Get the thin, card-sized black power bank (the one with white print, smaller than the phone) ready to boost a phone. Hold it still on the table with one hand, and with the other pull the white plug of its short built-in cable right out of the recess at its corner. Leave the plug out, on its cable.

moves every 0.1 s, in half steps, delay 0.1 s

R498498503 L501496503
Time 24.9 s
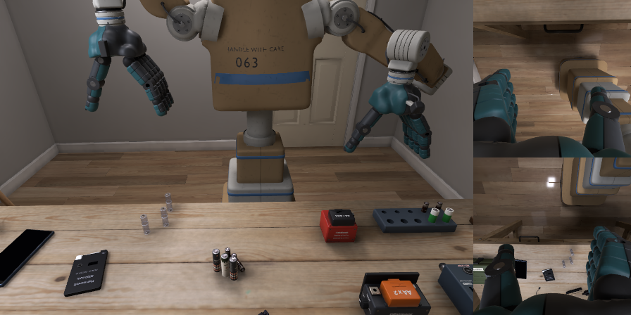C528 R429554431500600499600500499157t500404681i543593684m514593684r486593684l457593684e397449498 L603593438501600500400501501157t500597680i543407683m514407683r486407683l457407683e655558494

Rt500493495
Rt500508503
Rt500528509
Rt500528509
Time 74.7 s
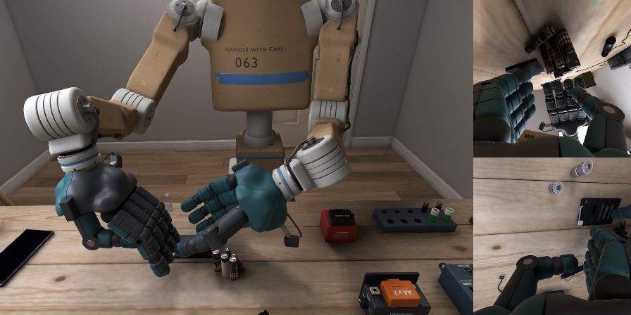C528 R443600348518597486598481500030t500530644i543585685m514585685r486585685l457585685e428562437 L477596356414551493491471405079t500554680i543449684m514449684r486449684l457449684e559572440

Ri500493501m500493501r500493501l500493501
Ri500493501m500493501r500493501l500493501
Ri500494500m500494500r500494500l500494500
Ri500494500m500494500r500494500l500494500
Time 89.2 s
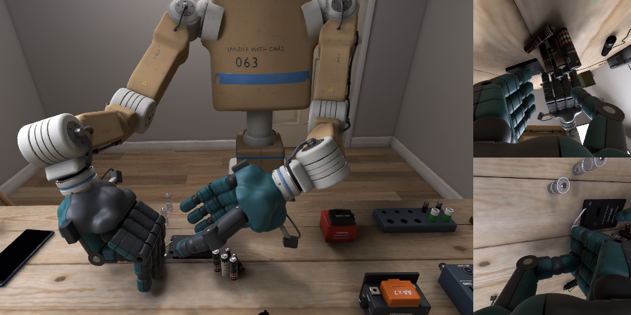C528 R444609348526596489596473497000t500530644i543549683m514549683r486549683l457549683e428562437 L477596356414550492492470405078t500554680i543450683m514450683r486450683l457450683e559572440

R473514511i500501500m500501500r500501500l500501500
R473512511i500501501m500502501r500502501l500502501
R475512512i500500502m500501502r500501502l500501502
R479512512i500497502m500498502r500498502l500498502 Li500486501
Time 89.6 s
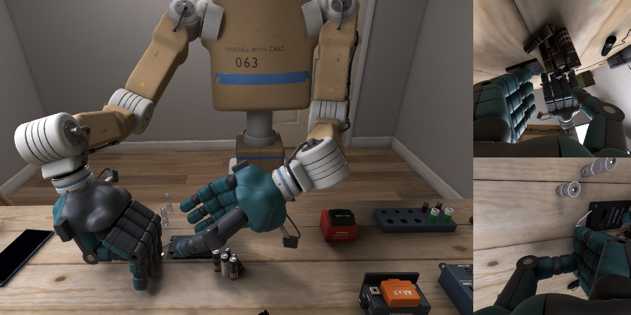C528 R440610349525596488597475497000t500530644i543556683m514555683r486555683l457555683e426563438 L477596356414550492492470405078t500554680i543450683m514450683r486450683l457450683e559573440

R482512512i500492502m500493502r500493502l500493502
Ri500487501m500487501r500487501l500487501
Ri500484499m500484499r500484499l500484499
Ri500485499m500485499r500485499l500485499
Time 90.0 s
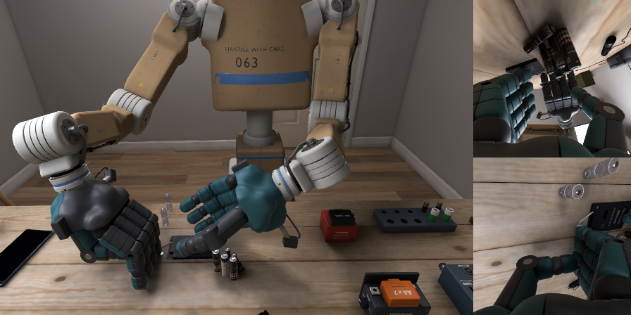C528 R439609350525596488597474497000t500530644i543556685m514556685r486556685l457556685e425563439 L477596356414550492492470405078t500554680i543450684m514450684r486450684l457450684e559573440

Ri500488499m500488499r500488499l500488499
Ri500490498m500490498r500490498l500490498
Ri500492498m500493498r500493498l500493498 L505524503
Ri500494498m500495498r500495498l500495498
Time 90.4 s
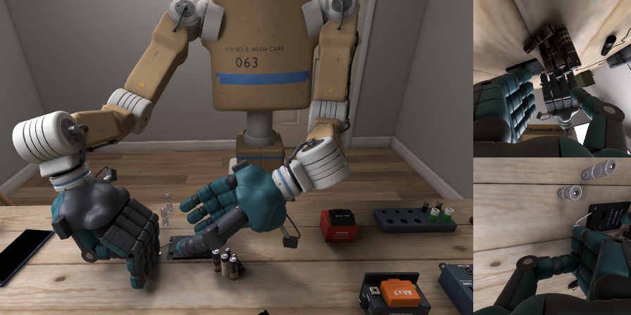C528 R440609350526596488597474497000t500530644i543551684m514551684r486551684l457551684e425563439 L477596356413549492492470405078t500554680i543450684m514450684r486450684l457450684e559573441

Ri500496498
Ri500497499m500497499r500497499l500497499 L507524505i500485501
Ri500496500m500496500r500496500l500496500
Ri500495501m500495501r500495501l500495501
R488504506i500494502m500494502r500494502l500494502 L508514506
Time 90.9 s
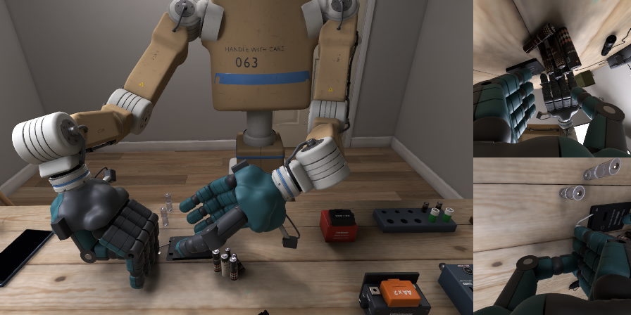C528 R439609350525596488597475497000t500530644i543554683m514554683r486554683l457554683e425563439 L477596356414550492492470405078t500554680i543450684m514450684r486450684l457450684e559573440

R493490507i500492502m500492502r500492502l500492502 L508500506
R491470506i500491502m500491502r500491502l500491502 L513476509
R492446504497498505500i500492501m500492501r500492501l500492501 L518450512
R492432504497498498500i500499499m500499499r500499499l500499499 L523430516i500495501
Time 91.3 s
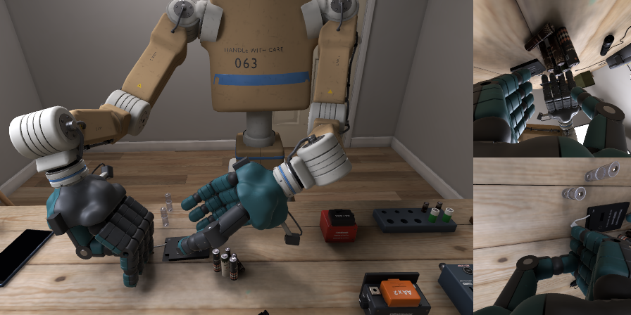C528 R437606350523597488597477497000t500530644i543547685m514547685r486547685l457547685e424563440 L478594357414551491492470405081t500554680i543447684m514447684r486447684l457447684e559574441

R485432504497498493500i500505499m500505499r500505499l500505499 L528432519i500501500
R472440502500498490500i500506499m500506499r500506499l500506499 L534440521i500502500
R464446499499498487500i500505499m500505499r500505499l500505499 L539446524
R460454499499498487500i500503499m500503499r500503499l500503499 L543456525i500501500
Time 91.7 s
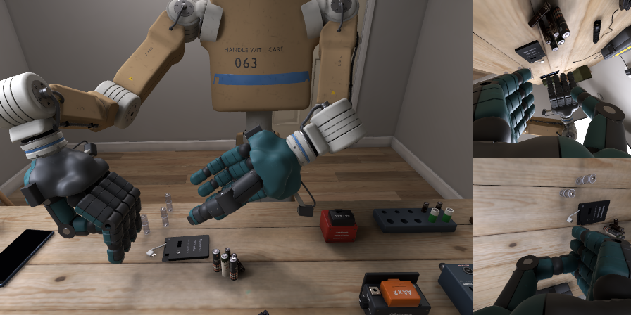C528 R433593350528595487596471499000t500530644i543550684m514550684r486550684l457550684e418557439 L484580360414551490492468405080t500554680i543449684m514449684r486449684l457449684e562575442

R458462500499498487500 L543464525
R466472501500500490500i500501500m500501500r500501500l500501500 L537474521
R477482501499500494500 L527484516
R489488502499500497500 L516492511
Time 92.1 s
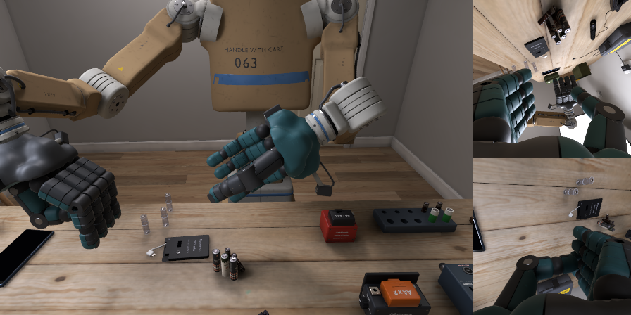C528 R424586350537592487593463500000t500530644i543552683m514552683r486552683l457552683e411548438 L493574365414551490492468405079t500554680i543449683m514449683r486449683l457449683e569578443

hold
hold
hold
hold
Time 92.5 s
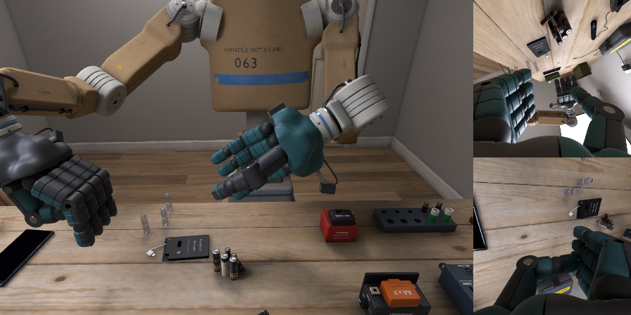C528 R423585350537592487593463500000t500530644i543552684m514552684r486552684l457552684e411547438 L494573365414550491492469405079t500554680i543449683m514449683r486449683l457449683e569578443

hold
R504498505
hold
hold
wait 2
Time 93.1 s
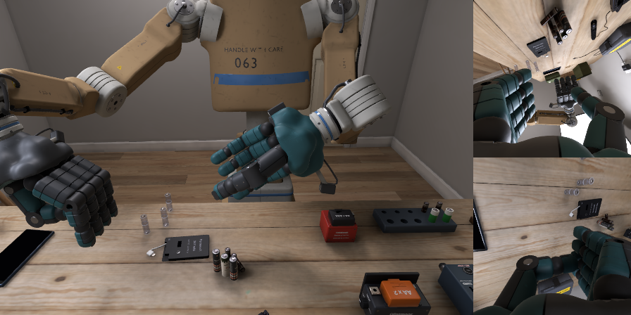C528 R423586350537592487593463500000t500530644i543552684m514552684r486552684l457552684e411548438 L494573365414550491492469405079t500554680i543449683m514449683r486449683l457449683e569578443

hold
hold
hold
hold
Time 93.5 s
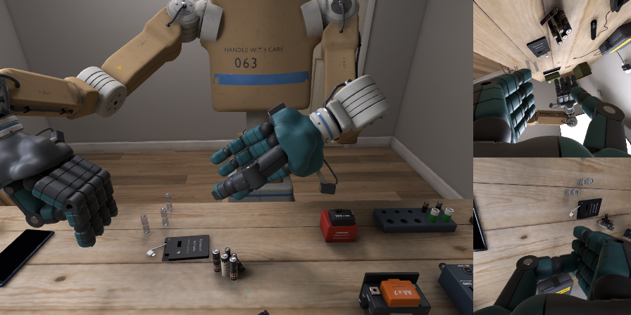C528 R423585350537592487593463500000t500530644i543552684m514552684r486552684l457552684e411548438 L494573365414550491492469405079t500554680i543449683m514449683r486449683l457449683e569578443

hold
hold
hold
hold
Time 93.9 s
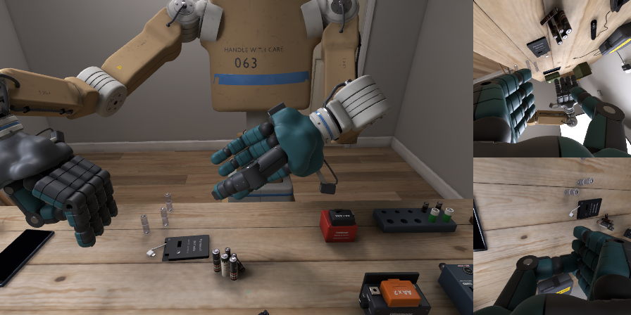C528 R423585350537592487593463500000t500530644i543552684m514552684r486552684l457552684e411548438 L494573365414550491492469405079t500554680i543449683m514449683r486449683l457449683e569578443

done
